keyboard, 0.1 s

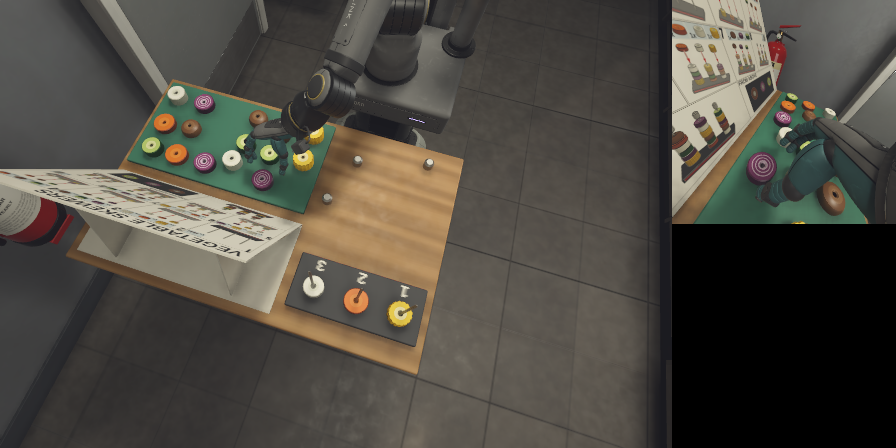R -133 621 356, -16 92 -36, -90 1 43, 58, tips 13 4 105, 18 75 105, 3 74 106. Base. Camera 690, 1 94 34, 100 -1 0

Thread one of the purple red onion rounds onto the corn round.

-
